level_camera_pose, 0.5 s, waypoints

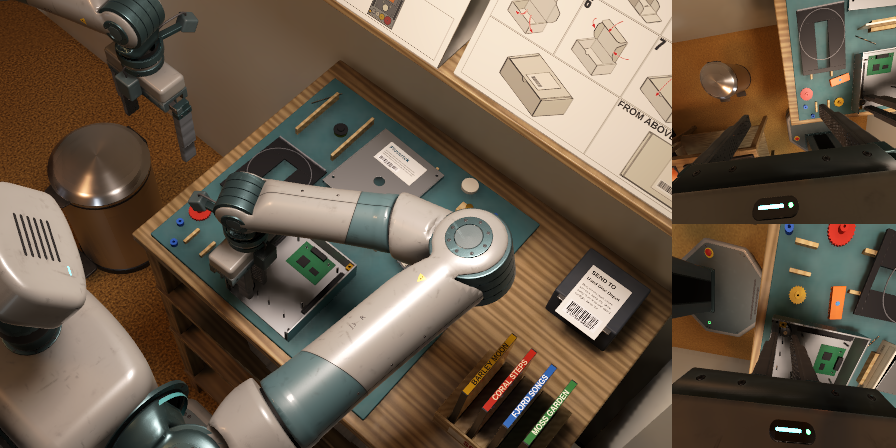R -99 1290 643, 0 100 1, 62 0 79, 24. L -256 1146 853, 0 100 -1, 74 -1 -67, 128. Base. Camera 1331, 3 86 51, 100 -3 0
R475822411500600501562500579024 L436786463500600499574499433128 B500500500

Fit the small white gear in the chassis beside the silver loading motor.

R513815381500600500566501575024 L436786463500600499574500433128
